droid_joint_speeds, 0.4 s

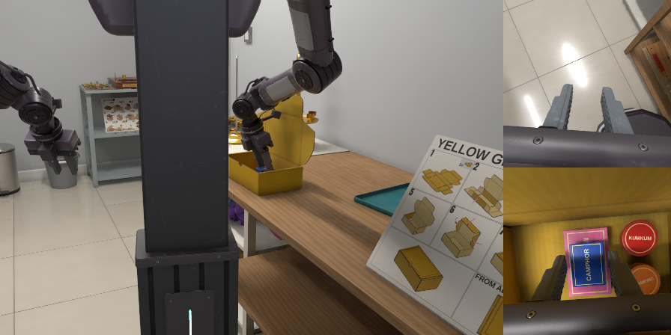R joints 25 23 -32 61 -36 -71 131, 531 -294 50, 9 -33 -94, -96 -29 1, 47. L joints 1 74 -60 116 0 -32 69, 363 269 114, 51 -14 -85, -26 -97 0, 32. Torso joints 926. Base. Camera -820 46 456, 94 -21 -28, -21 -98 2

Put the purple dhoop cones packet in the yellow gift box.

[-0.02, 0.01, 0.01, 0.03, -0.01, -0.01, 0.01, 0.58, 0.00, 0.00, 0.00, 0.00, 0.00, 0.00, 0.00, 0.71, 0.000, 0.000, 0.000, 0.000]
